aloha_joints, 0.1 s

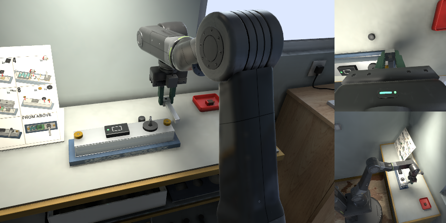R joints -7 36 63 0 78 7, 636 -1 116, 4 0 -100, 0 -100 0, 26. Torso joints 333. Base. Camera -51 255 587, 76 -29 -58, -31 -95 7
[-0.114, 0.636, 1.103, -0.005, 1.363, 0.115, 0.23, 0.333, 0.000, 0.000, 0.000]

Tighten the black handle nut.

[-0.193, 0.551, 1.166, -0.002, 1.411, 0.195, 0.01, 0.333, 0.000, 0.000, 0.000]
